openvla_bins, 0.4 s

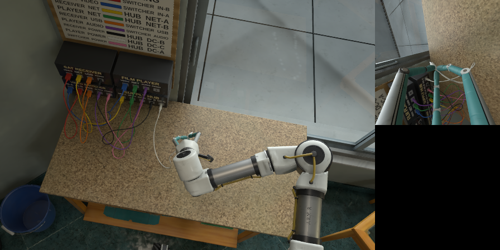R -1 56 1260, 0 -23 97, -72 67 15, 6, tips 0 -14 200, 7 1 199, -7 1 199. Base. Camera 1419, 8 -44 -89

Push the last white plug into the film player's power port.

61 98 125 167 103 102 6 128 128 128 128 128 128 128 128 128 128 128 128
